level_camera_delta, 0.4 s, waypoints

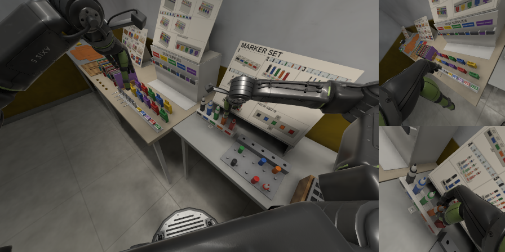R 176 413 440, -1 100 0, 33 0 94, 12, tips 14 32 124, 24 59 126, 6 59 125, -10 43 56, -22 42 51. L -212 223 421, 0 100 0, 22 0 -98, 96, tips 15 12 123, 21 -106 124, 4 -106 125, -13 -107 122, -28 -104 102. Base. Camera 524, 0 75 66, 100 0 0

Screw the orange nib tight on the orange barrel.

R499500501499597499488t501512497i499493498m500495498r500500500l501499501 L500500500 B500500500
